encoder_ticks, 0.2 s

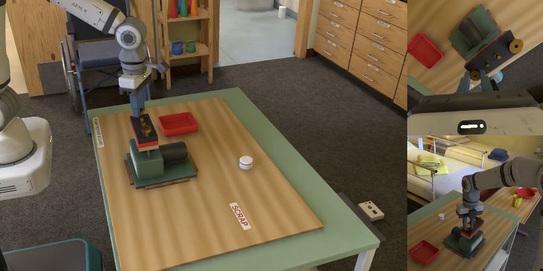R joints 19 8 114 0 58 -168, 460 -140 184, -1 0 -100, -53 -85 0, 23. Torso joints 461. Base. Camera 367 -1162 746, 23 81 -54, 96 -27 0
2269,2137,3348,2049,2713,139,23,461,0,0,2048

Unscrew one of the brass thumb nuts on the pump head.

2271,2138,3342,2048,2716,140,0,461,0,0,2048
